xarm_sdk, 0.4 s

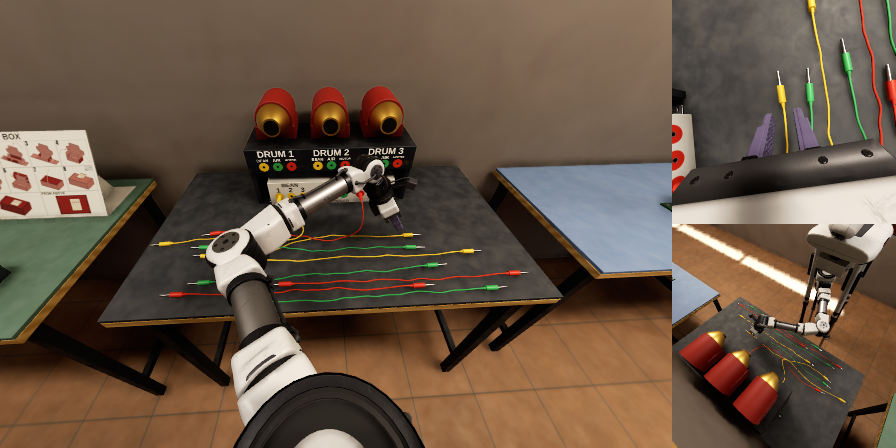R 775 -227 872, 2 -49 -87, -100 -6 1, 27. Base. Head -4 44. Camera 252 -5 1381, 72 -5 -69, -6 -100 0
arm.set_servo_cartesian([775.3, -227.2, 871.9, 179.1, -29.4, -85.9])
arm.set_gripper_position(210)
base.move(0.0, 0.0, 0.0)
head.move(-3.6, 43.9)

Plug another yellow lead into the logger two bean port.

arm.set_servo_cartesian([773.9, -235.8, 865.1, 179.1, -29.7, -88.3])
base.move(0.2, 0.0, 0.0)
